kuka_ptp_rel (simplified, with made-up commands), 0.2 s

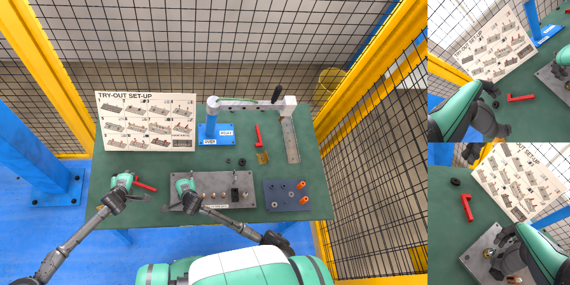R joints 30 0 -60 93 -2 -82 48, 413 133 77, -1 0 -100, 97 25 -1, 27, tips 14 26 125, 24 67 125, 7 67 125, -10 40 66, -22 40 59. L joints 17 93 -34 127 51 -47 53, 413 329 171, 1 -1 -100, -100 0 -1, 68, tips 15 -6 124, 24 -88 125, 6 -89 125, -10 -40 66, -22 -39 60. Torso joints 381. Base. Camera 39 120 1336, 44 -10 -89, -6 -100 8

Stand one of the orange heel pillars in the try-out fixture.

R: PTP_REL {A1 0.59, A2 3.73, A3 1.23, A4 5.89, A5 2.64, A6 -2.95, A7 -0.97}
R: GRIP(35.6)
R: SET_thumb({thumb_x 0.9, thumb_y -4.3, thumb_z 0.0})
R: SET_index({index_x 0.0, index_y 3.7, index_z 0.0})
R: SET_middle({middle_x 0.0, middle_y 4.4, middle_z 0.0})
R: SET_little({little_x 0.7, little_y -1.0, little_z 1.6})
L: PTP_REL {A1 0.07, A2 -0.09, A3 0.09, A4 0.07, A5 0.02, A6 -0.23, A7 -0.02}
L: GRIP(68.4)
